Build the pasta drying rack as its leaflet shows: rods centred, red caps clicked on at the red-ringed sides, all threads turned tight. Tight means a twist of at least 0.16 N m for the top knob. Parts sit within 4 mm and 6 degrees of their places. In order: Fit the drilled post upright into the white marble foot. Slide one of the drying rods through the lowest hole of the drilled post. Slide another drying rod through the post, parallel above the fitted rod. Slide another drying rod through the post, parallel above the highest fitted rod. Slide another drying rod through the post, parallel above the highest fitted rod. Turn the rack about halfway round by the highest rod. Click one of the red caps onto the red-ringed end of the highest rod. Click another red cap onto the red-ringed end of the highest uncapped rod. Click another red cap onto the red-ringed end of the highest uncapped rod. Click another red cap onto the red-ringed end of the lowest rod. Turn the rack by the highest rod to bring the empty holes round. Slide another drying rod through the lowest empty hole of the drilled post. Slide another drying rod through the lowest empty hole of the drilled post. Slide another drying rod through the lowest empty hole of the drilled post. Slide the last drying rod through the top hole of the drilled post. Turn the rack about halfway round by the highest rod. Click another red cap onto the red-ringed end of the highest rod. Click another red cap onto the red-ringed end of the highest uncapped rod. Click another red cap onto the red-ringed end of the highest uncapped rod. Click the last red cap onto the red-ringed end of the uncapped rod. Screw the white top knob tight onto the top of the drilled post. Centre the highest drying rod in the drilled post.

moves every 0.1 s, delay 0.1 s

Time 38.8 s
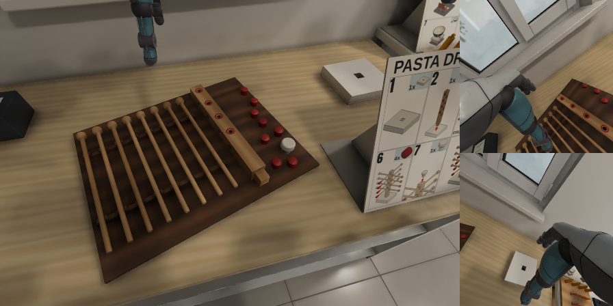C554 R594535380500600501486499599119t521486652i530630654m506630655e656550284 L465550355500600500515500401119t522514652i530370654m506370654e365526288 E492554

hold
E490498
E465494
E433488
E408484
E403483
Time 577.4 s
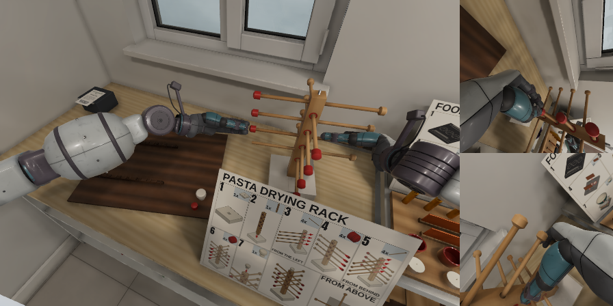C548 R582613369436538567576546546119t522487652i530630654m506630655e659574227 L510616382598501479486429431000t523447652i534434654m508437654e365595301 E517548

R509515499500499500500 L476499501503513507500t500515500i500488500m501485500
R503522499e498505498 L484498496506521511500m500488500
R500528500e497509500 L490499492508526513500t499508500i500494500m500493500
R500527501 L492500491509527514500
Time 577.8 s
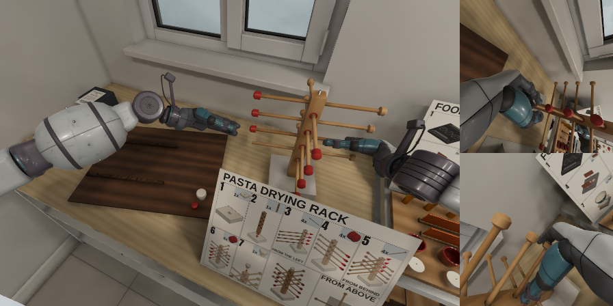C548 R585620369436538566576546547119t522487652i530630654m506630655e660575226 L501616381591513460479431431018t523461653i534422654m509422654e364592302 E517548

R498522500 L493501490509527514500
R496514501e495515500 L493499490511528513500
R493507501e494515501 L492501489512528512500e517489524
R490503501e494514503 L493503488513528511500
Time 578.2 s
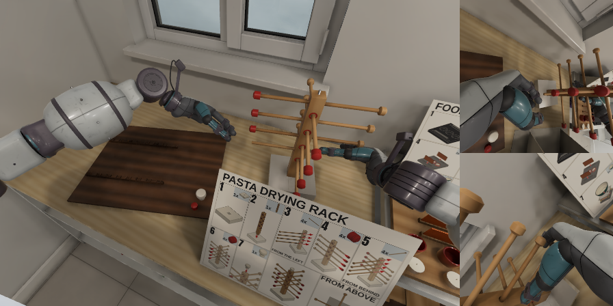C548 R584628369436538566576546547119t522487652i530630654m506630655e658579226 L497617375567534434466435432022t522463653i534421655m509421654e369589310 E517548

R489499503 L494504488514527510500
R489501502 L494505487515528509500
L494505487515528507500
R497499500 L494506486516527506500
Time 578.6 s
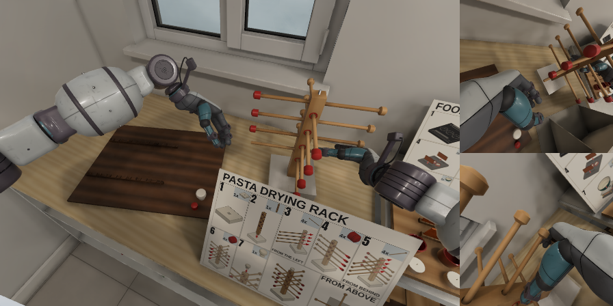C548 R580628370436538566576546547119t522487652i530630654m506630655e656584227 L492620370533555424448443436022t522463653i534421655m509421654e375586317 E517548

L493508485516527504500
L493508483516527502500
L493511483516527501500
L492511483517527499500
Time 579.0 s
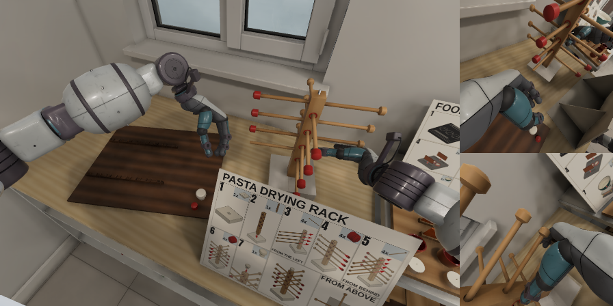C548 R579628370436538566576546547119t522487652i530630654m506630655e655584227 L488624364503572431429453448022t522463653i534421655m509421654e378585320 E517548

L491512483516527498500e493497495
L491513482515526496500e489497492
L490514482515526495500
L490516482515526493500
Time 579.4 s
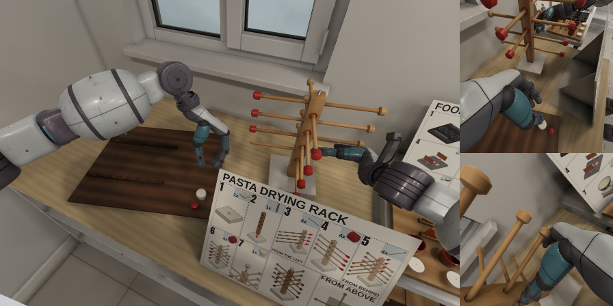C548 R579628370436538566576546547119t522487652i530630654m506630655e655584228 L484629358484586452411466469022t522463653i534421655m509421654e375584318 E517548

L489516482514527491500
L488518482513527490500
L487519482512526489500
L487520482511526489500
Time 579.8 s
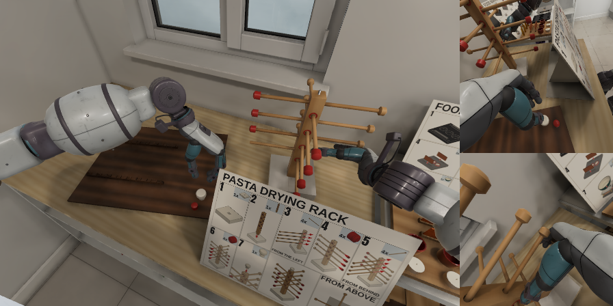C548 R579628370436538566576546547119t522487652i530630654m506630655e655584228 L479637352482596477402481499022t522463653i534421655m509421654e368585312 E517548

L487521482509526488500
L487522483508526487500
L487524485507524487500
L489525487507520489500
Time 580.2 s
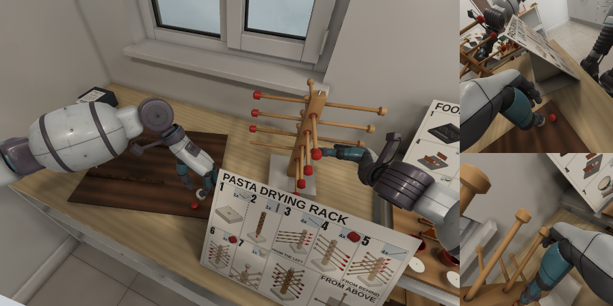C548 R579628370436538566576546547119t522487652i530630654m506630655e655584228 L474645345494600494406496533022t522463653i534421655m509421654e361586304 E517548

L493525492504512494500e495502491
L497521497502505498500
L500513500
hold
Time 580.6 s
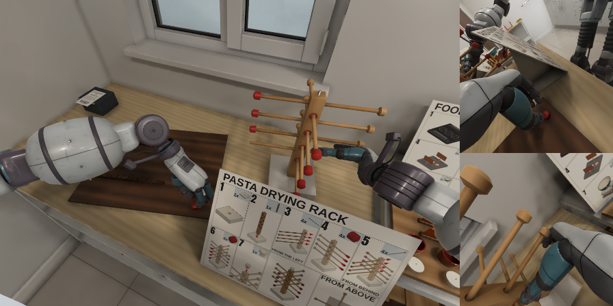C548 R580629370436538566576546547119t522487652i530630654m506630655e655584228 L472655343501600500411501546022t522463653i534421655m509421654e358587299 E517548

hold
hold
hold
hold
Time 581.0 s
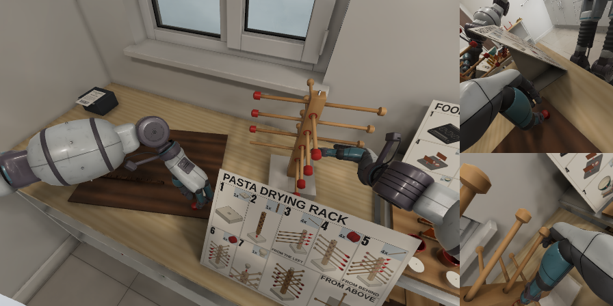C548 R580629370436538566576546547119t522487652i530630654m506630655e655584228 L472655343501600500411501546022t522463653i534421655m509421654e359587299 E517548

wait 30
L498510500500500501500
L495519499
L496523499
L498519499500500501500
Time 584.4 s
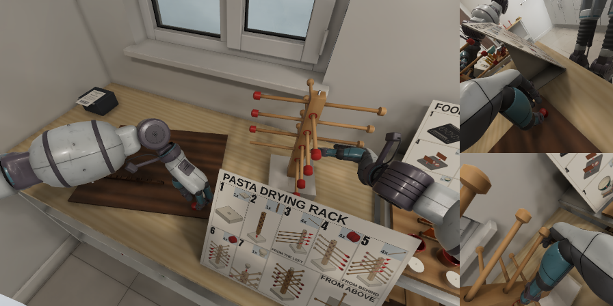C548 R579629370436538566576546547119t522487652i530630654m506630655e655584228 L471659343500600500411500546022t522463653i534421655m509421654e359588299 E517548

L500511500
L500504500
hold
Lt500498500i500502500m500501500
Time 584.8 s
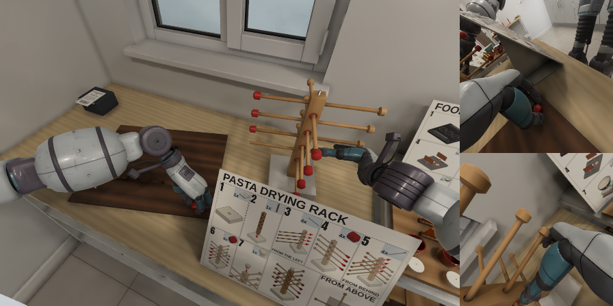C548 R579629370436538566576546547119t522487652i530630654m506630655e655584228 L471664343499600500411499546022t522463653i534421655m509421654e359590298 E517548

Lt500495500i500505500m500505500
Li500505500
Lt500496500i500506500m500505500
Lt500501500i500500499m500505500
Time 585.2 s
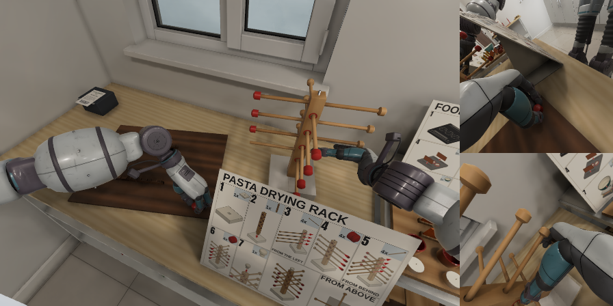C548 R580629370436538566576546547119t522487652i530630654m506630655e655584228 L471664343499600500411499546015t521460653i534424655m509425654e359590298 E517548

Lm500505500
Lt500497499i499503499m500500499
Lt501491498i499506499m500500499
hold
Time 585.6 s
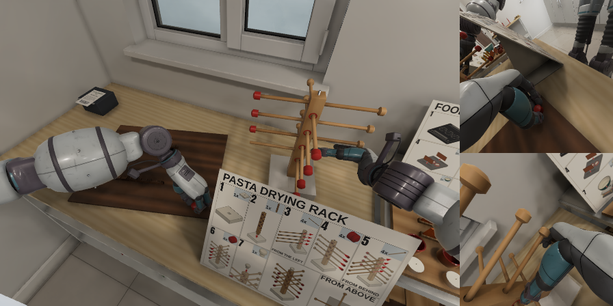C548 R580629370436538566576546547119t522487652i530630654m506630655e655584228 L471664343499600500411499546015t521462653i534425654m509427654e359590298 E517548

Lt501493499i500504500
Li499504499m499502499
Lt501492498i499505499m499503499
Lt501491498i499506498
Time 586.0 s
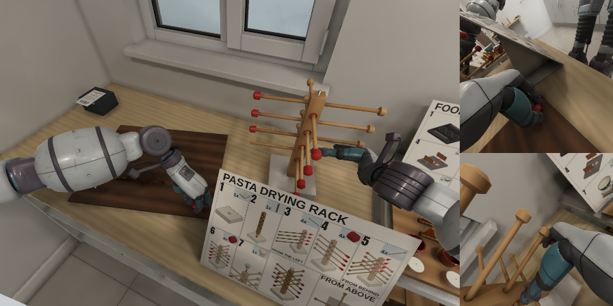C548 R580629370436538566576546547119t522487652i530630654m506630655e655584228 L471664343499600500411499546013t521460653i534426655m509426654e359590298 E517548

hold
hold
hold
Lt502491497m500503499
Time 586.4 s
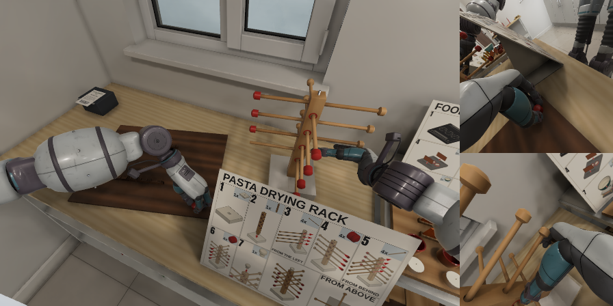C548 R579629370436538566576546547119t522487652i530630654m506630655e655584228 L471664343499600500411499546012t521460653i534426655m509427654e359590298 E517548

hold
Li498506498
Lt502490498
Li498507498
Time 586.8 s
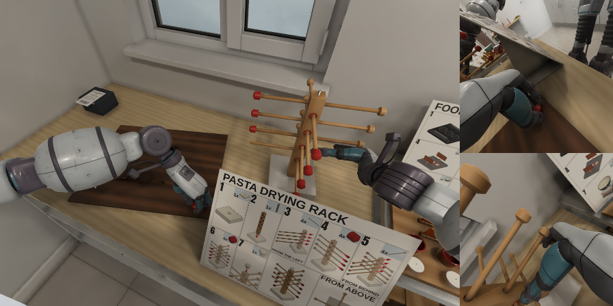C548 R579629370436538566576546547119t522487652i530630654m506630655e655584228 L471664343499600500411499546012t521459653i534426655m509427654e359590298 E517548

hold
hold
Lt503489497
hold
hold
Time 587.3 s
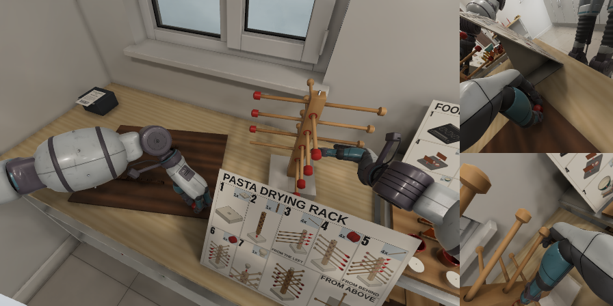C548 R580629370436538566576546547119t522487652i530630654m506630655e655584228 L471664343499600500411499546012t521459653i534426655m509427654e359590298 E517548

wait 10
Li499508497
hold
hold
hold
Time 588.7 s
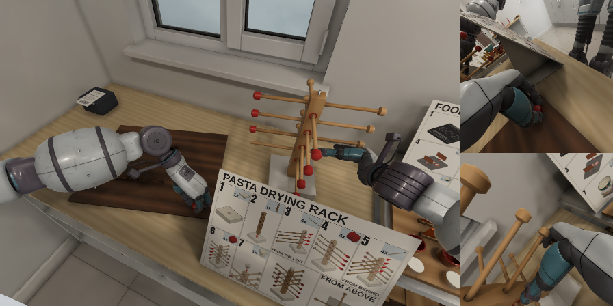C548 R579629370436538566576546547119t522487652i530630654m506630655e655584228 L471664343499600500411499546012t521459653i534426655m509427654e359590298 E517548

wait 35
Lt504490497i498509497m500502499
hold
hold
hold
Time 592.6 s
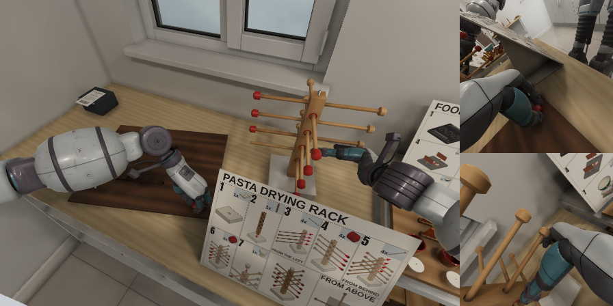C548 R580629370436538566576546547119t522487652i530630654m506630655e655584228 L471664343499600500411499546012t521460653i534426655m509427654e359590298 E517548

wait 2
L500498500
L500486500
L501473502499498501500
L505467506497490505500
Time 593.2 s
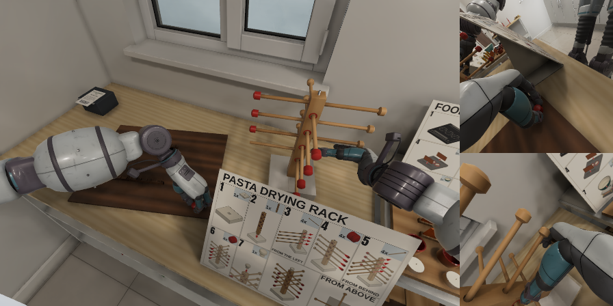C548 R579629370436538566576546547119t522487652i530630654m506630655e655584228 L471662343499600500411499546012t522460653i534426655m509427654e359590298 E517548

L509470510494482509500
L512477514492477512500
L513482516491475513500
L513486516490475512500e517500520
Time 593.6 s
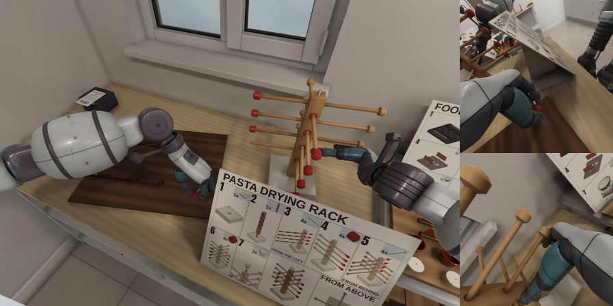C548 R580629370436538566576546547119t522487652i530630654m506630655e655584228 L473650346489599492404492527012t522460653i534426655m509427654e361587303 E517548

L512486517490475511500
L512487516489475511500
L511487517488474510500
L511488517487474508500
